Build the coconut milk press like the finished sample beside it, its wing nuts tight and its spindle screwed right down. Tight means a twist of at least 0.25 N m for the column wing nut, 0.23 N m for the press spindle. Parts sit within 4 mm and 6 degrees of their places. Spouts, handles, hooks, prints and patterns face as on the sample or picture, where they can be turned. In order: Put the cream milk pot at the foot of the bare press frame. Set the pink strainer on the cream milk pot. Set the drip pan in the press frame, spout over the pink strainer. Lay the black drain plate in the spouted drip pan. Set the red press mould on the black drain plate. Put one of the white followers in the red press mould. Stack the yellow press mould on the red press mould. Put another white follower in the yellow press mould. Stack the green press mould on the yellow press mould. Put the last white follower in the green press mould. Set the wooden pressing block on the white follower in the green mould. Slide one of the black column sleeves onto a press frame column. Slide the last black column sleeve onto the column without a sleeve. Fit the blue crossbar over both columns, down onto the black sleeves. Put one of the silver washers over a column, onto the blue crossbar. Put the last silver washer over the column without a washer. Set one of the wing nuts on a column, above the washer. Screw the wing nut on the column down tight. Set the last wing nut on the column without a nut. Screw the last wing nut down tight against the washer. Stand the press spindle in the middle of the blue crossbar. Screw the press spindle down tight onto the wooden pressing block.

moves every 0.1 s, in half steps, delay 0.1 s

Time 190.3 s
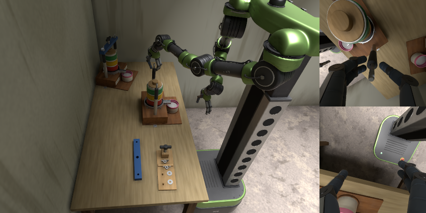C542 R595765543500600500547500412115t500433645i512565647m488565647e622675604 L502706575504600498420504560033t500526645i512476646m488476646e566649496

L488416455500492500500m500494500
L475454427498486500500
L467490406498480500500
L458516394498478500500
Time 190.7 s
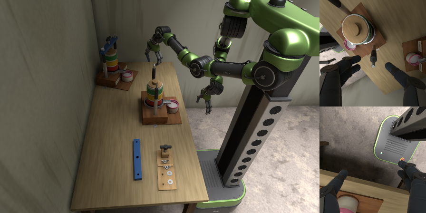C542 R595765543500600500547500412115t500433645i512565647m488565647e622675604 L500693571503600498418504557055t500537645i512465646m488465646e565652494

L457534384498476500500
L455544376498474500500
L457550374498474500500
L459552373498474500500
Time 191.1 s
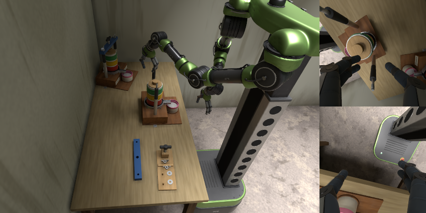C542 R595765543500600500547500412115t500433645i512565647m488565647e622675604 L492697553503600498411504546055t500537645i512465646m488464646e563663485

L460556371498474498500
L462558371498474498500
L467562372498474498500
L471564373498474500500
